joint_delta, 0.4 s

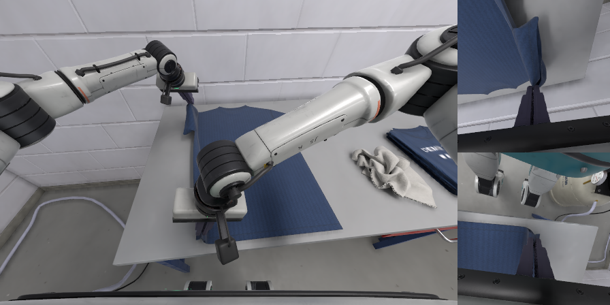R joints 103 8 -105 122 -89 59 -73, 263 69 870, -3 24 -97, -9 97 24, 4. L joints 92 23 -91 60 69 -60 41, 750 162 952, 61 -4 -79, 5 100 -2, 2. Torso joints 321. Base. Head 0 48. Camera 149 0 1289, 67 0 -74, 0 -100 0

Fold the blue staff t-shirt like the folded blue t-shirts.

R494549497533480476491497 L504485505507488504507498 B500500500
